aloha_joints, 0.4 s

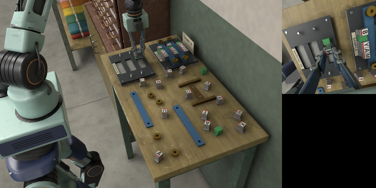R joints -49 42 -21 96 19 46 110, 464 292 931, -1 0 -100, 100 -2 -1, 20. Torso joints 408. Base. Camera 182 -706 1622, 19 71 -68, 94 -34 -9
[-0.853, 0.725, -0.361, 1.678, 0.334, 0.807, 1.927, 0.14, 0.408, 0.000, 0.000, 0.000]

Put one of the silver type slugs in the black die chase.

[-0.846, 0.742, -0.351, 1.681, 0.343, 0.782, 1.918, 0.11, 0.408, 0.000, 0.000, 0.000]
